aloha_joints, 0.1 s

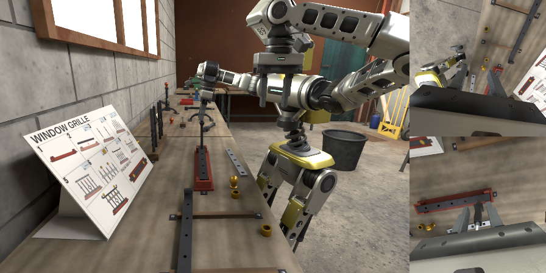R joints 108 51 -92 127 -85 94 -87, 369 -181 195, 18 -7 -98, -31 -95 1, 38. L joints 138 60 -105 112 -58 106 -57, 341 260 321, 0 1 -100, 94 -35 0, 46. Torso joints 416. Base. Camera 729 725 408, -37 -88 -30, -92 38 1
[2.416, 1.044, -1.836, 1.959, -1.008, 1.851, -0.989, 0.42, 1.883, 0.894, -1.610, 2.215, -1.484, 1.636, -1.513, 0.34, 0.416, 0.000, 0.000, 0.000]

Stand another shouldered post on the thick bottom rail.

[2.415, 1.045, -1.837, 1.959, -1.008, 1.850, -0.989, 0.42, 1.901, 0.892, -1.593, 2.196, -1.458, 1.655, -1.528, 0.34, 0.416, 0.000, 0.000, 0.000]
